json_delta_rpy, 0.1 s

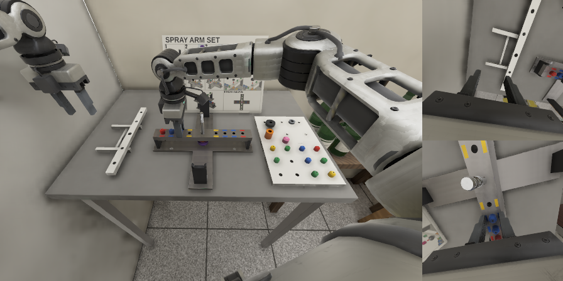R 516 -64 59, 0 0 -100, -94 35 0, 28. L 599 195 148, 0 0 -100, -35 -94 0, 52. Base. Head -20 46. Camera 115 -27 418, 65 -24 -72, -34 -94 0

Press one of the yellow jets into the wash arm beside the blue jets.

{"right": {"position": {"x": -0.3, "y": -0.7, "z": 1.7}}}
